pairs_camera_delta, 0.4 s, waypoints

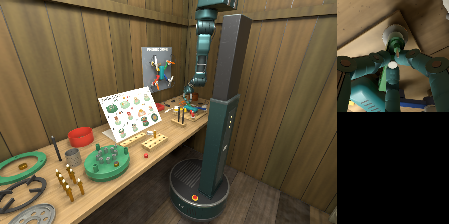R 199 -96 1468, 3 92 38, 98 4 -19, 9, tips 0 -12 152, 10 6 153, -12 7 152. Base. Camera 1352, 1 -92 -40

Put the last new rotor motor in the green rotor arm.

position x=+0 y=+0 z=+0 grip=+7 thumb thumb_x=+0 thumb_y=-4 thumb_z=+0 index index_x=+3 index_y=+2 index_z=+0 middle middle_x=-4 middle_y=+2 middle_z=+0 | base forward=+0 left=+0 turn_left=+0.0
